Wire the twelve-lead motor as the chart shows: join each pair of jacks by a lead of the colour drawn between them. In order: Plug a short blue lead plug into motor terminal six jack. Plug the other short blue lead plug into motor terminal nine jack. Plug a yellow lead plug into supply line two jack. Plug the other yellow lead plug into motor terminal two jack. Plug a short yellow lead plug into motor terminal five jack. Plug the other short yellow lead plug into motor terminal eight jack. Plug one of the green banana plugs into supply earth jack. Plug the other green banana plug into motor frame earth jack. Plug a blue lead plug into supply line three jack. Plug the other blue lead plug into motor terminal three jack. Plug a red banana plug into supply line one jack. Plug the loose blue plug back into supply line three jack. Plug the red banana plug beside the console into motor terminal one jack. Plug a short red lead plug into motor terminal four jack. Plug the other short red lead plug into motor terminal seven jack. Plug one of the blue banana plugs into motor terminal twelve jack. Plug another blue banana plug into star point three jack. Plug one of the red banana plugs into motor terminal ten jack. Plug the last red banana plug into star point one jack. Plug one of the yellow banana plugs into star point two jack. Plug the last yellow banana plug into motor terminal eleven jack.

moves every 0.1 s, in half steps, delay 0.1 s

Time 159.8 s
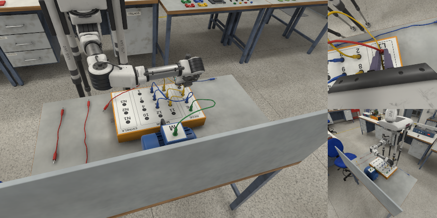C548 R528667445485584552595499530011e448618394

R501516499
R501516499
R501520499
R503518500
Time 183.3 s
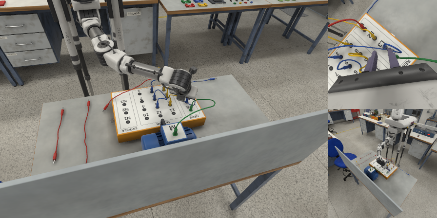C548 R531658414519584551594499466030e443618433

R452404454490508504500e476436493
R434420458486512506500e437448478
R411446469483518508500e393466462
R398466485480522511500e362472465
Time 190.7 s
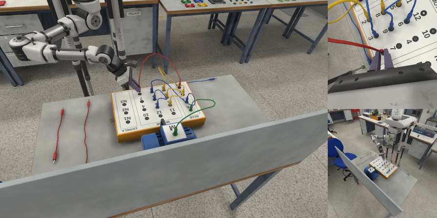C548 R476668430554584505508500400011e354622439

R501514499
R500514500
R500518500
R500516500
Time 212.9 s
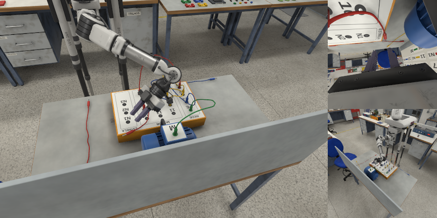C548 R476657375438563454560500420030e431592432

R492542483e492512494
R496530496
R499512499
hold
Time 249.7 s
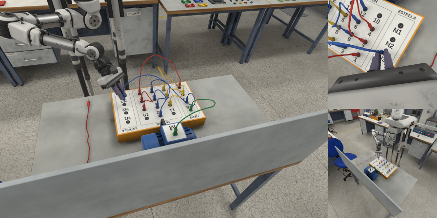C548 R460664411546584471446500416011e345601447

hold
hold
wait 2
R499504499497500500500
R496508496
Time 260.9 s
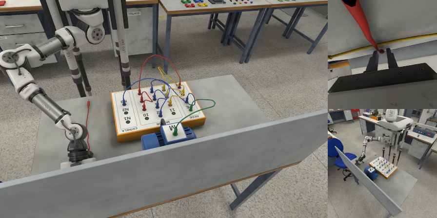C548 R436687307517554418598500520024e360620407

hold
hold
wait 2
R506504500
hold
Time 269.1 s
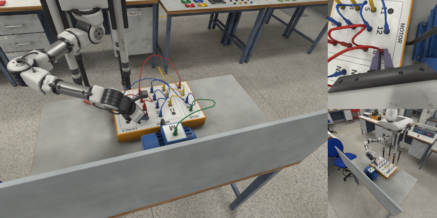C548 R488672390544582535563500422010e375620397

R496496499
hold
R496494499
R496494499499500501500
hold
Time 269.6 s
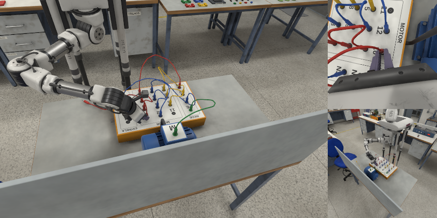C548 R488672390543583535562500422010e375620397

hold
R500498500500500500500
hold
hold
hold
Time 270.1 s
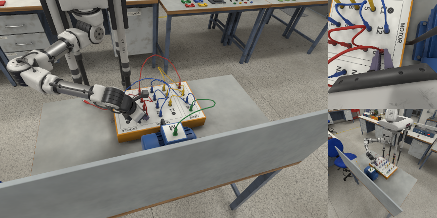C548 R488672390543584534562500422010e375620397

R500500500
hold
hold
hold
R500500500500500500520
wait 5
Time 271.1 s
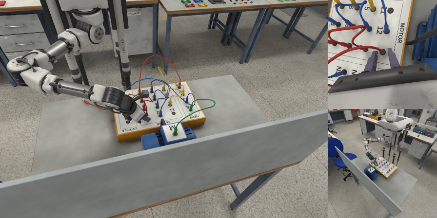C548 R488672390543584534562500422030e375619397

R499494499
R490470493
R479442487
R465412481497502503500e479448513
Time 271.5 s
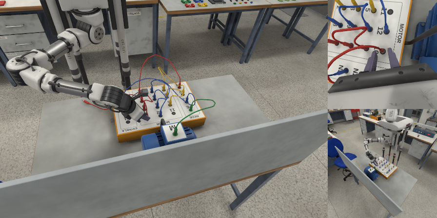C548 R487669390543584534562500422030e375619397

R453400487496506507500e467432521
R432412505490514515500e450416538
R415438528484522524500e440410553
R408464540481530532500e443400565
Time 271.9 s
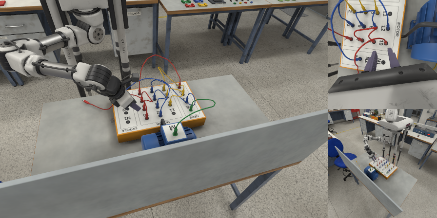C548 R476651389539588527557500418030e369607402

R413482546481534538500e457404562
R420496547484536541500e471432548
R425500546485536542500e484460530
R427502543488536542500e496482513
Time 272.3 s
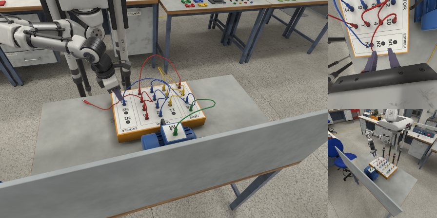C548 R458647397519598507536500407030e359589413

R430504540490536544500e506488500
R432510539493536547500e516494487
R435514539495538547500e524482487
R435518539498538547500e528478486
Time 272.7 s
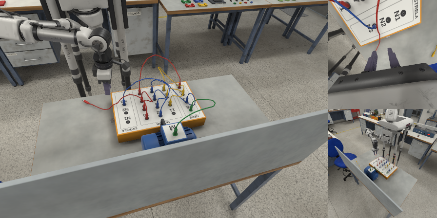C548 R444648405490599499511500401030e359586415

R435522539501538547500e531490480
R436528538507536547500e531494478
R436536535508536545500
R436544535510536544500
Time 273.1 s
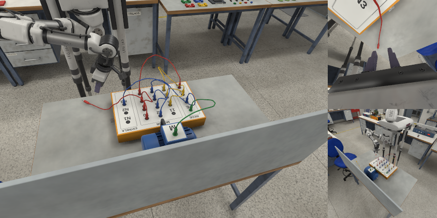C548 R431653413459591506485500401030e365583412

R437552536514536543500
R437564533515536541500
R442572532515532535500e519532473
R447578529514526528500e519530476
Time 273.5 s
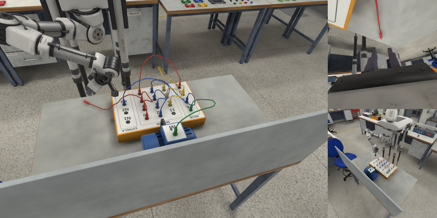C548 R418664420439575526461500408030e370584407

R459574524511520520500e513536479
R474564514507512513500
R486548508
R494528503
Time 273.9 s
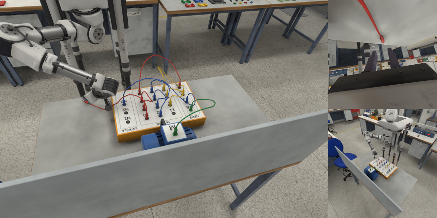C548 R410678424433564538450500413030e372592403

hold
hold
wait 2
R493516499500498500494
R486532497
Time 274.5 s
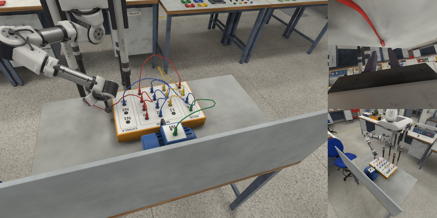C548 R410680424433564538450500413030e372594402

R484538498
R487532501
R494520503
hold
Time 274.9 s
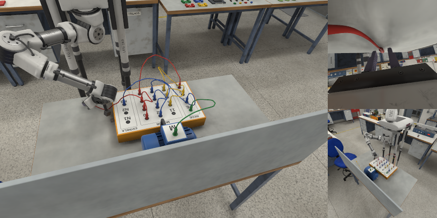C548 R407686424433564538451500413030e371598402

hold
hold
R500504503501500499475
hold
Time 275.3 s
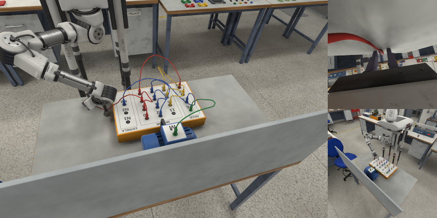C548 R407687424432564537451499413025e371599401

R503504506503500497500
hold
hold
hold
R503476500
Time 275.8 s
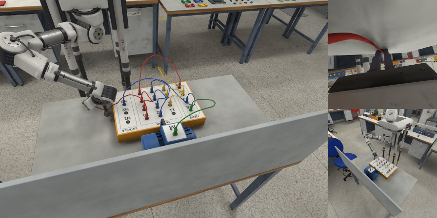C548 R407687424432563537452499412011e371599401

R509446494499500496500e494454517
R524414482494498489500e491428528
R543400472489494480500
R555400462483492469500
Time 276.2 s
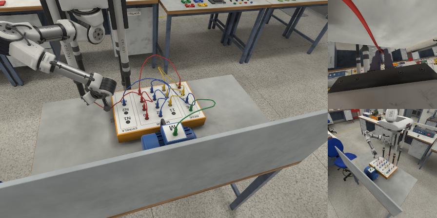C548 R410675422436568535452500412011e370591404

R561410460479490459500e460462548
R564422460478490455500e443498542
R561432460476488450500
R558444460478488449500
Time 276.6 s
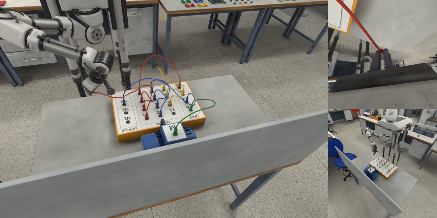C548 R423658414456587520458500409011e363582413

R558450460478488449500
R557458461479488447500
R557464461481488446500
R554472461481488446500
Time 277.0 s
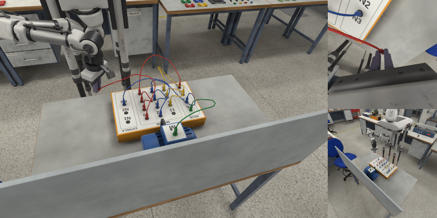C548 R434649406489599504467500406011e353587420

R554476458481488446500e459570524
R556482457484488446500e463580519
R558488454486488446500e474590511
R563496450486488446500e486604503
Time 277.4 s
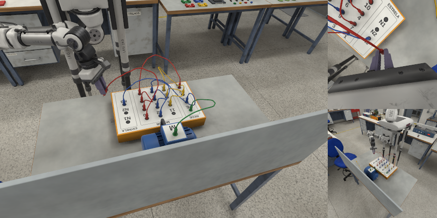C548 R446644398526596494475500403011e344601424

R567504445488488448500
R571520444491490453500
R571538447492492460500e517596486
R554562461495496474500
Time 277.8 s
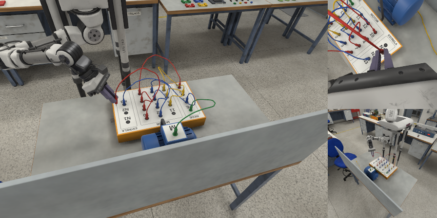C548 R460647387557581491483501401011e343623424

R530576479496498487500
R513572493
R504554499500500500500
R500530500
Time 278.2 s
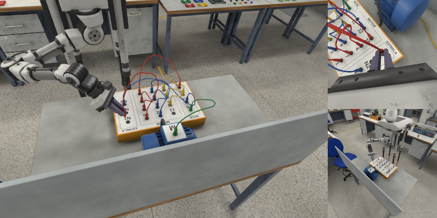C548 R466660383565576490485500401011e346637423

hold
hold
hold
hold
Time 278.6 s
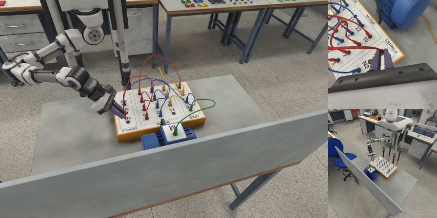C548 R465663383564576490485500401011e346639424

hold
hold
hold
hold
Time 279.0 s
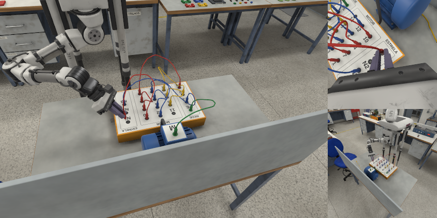C548 R465663383564576491485500401011e346639424

hold
R501502501
R503506503
R504510504e499498501
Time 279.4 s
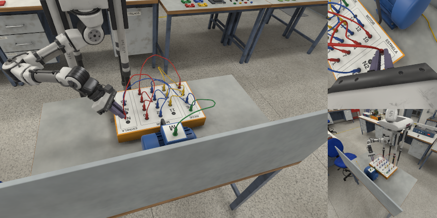C548 R466663384564576491485500401011e346639424

R507510504
R506510503
R506510506
R504510504
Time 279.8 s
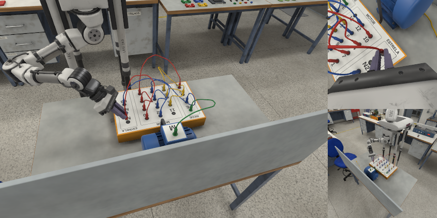C548 R467665384564576490485500401011e346639424

R503510503
R501512501
R500512500
R500512500
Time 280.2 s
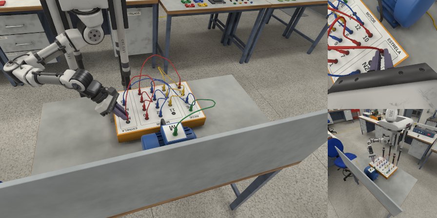C548 R467667385564576490485500401011e347640424

R500514500500500503500
R500514500
R500518500
R500520500
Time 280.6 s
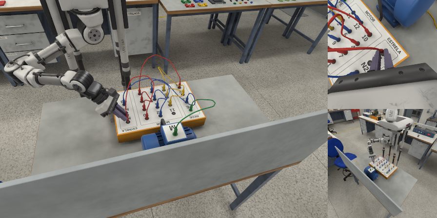C548 R467669385564576490485500401011e347641424

R499518499
R499520499
R499524499
R500528500
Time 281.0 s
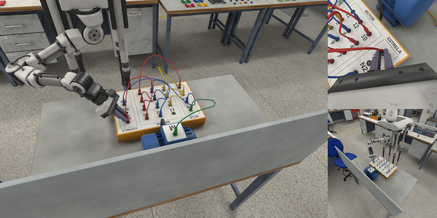C548 R467670385565575490485500401011e347643425

R500532500
R500500497501500501500
R499496499503500503500
hold
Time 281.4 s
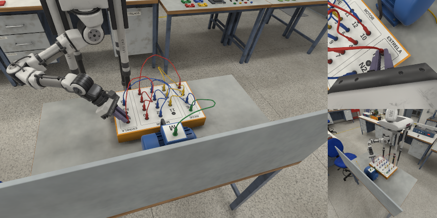C548 R467671385565575490485500401011e347644426

hold
hold
hold
R497492500500500503500
hold
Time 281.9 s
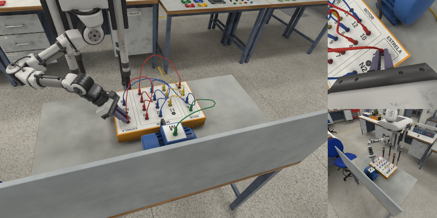C548 R467671385564576491485500401011e347643425

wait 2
R497494500
R497500500
R497504500
R497510500
